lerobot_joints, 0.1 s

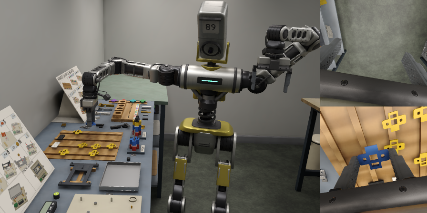R joints 71 103 -75 103 -87 86 -100, 296 -533 109, 0 0 -100, 98 19 0, 54. L joints -10 136 39 110 -39 92 -138, 326 238 351, 0 0 -100, 0 100 0, 110. Torso joints 428. Base. Camera 1494 40 595, -94 -19 -29, -21 98 4
{"right_j1.pos": 71.3, "right_j2.pos": 102.8, "right_j3.pos": -75.0, "right_j4.pos": 103.2, "right_j5.pos": -87.0, "right_j6.pos": 85.6, "right_j7.pos": -100.0, "right_grip.pos": 49, "left_j1.pos": -9.5, "left_j2.pos": 136.3, "left_j3.pos": 38.6, "left_j4.pos": 110.3, "left_j5.pos": -39.5, "left_j6.pos": 91.8, "left_j7.pos": -138.5, "left_grip.pos": 100, "t1.pos": 428.0, "forward.pos": 0.0, "left.pos": 0.0, "turn_left.pos": 0.0}

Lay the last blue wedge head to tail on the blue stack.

{"right_j1.pos": 71.4, "right_j2.pos": 101.8, "right_j3.pos": -71.7, "right_j4.pos": 113.0, "right_j5.pos": -86.8, "right_j6.pos": 88.3, "right_j7.pos": -89.7, "right_grip.pos": 40, "left_j1.pos": -9.5, "left_j2.pos": 136.3, "left_j3.pos": 38.6, "left_j4.pos": 110.3, "left_j5.pos": -39.5, "left_j6.pos": 91.7, "left_j7.pos": -138.5, "left_grip.pos": 100, "t1.pos": 428.0, "forward.pos": 0.0, "left.pos": 0.0, "turn_left.pos": 0.0}
